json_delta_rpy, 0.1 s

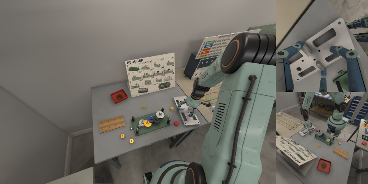R 378 -232 38, -10 0 -99, -40 91 4, 91, tips 0 -63 146, 28 16 146, -53 37 147. Base. Camera 46 197 715, 65 -11 -76, -17 -99 0

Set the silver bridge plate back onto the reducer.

{"arm": {"position": {"x": -0.1, "y": 2.2, "z": 8.8}, "rotation": {"roll": 0.0, "pitch": -0.1, "yaw": -2.9}, "grip": 0.53}}
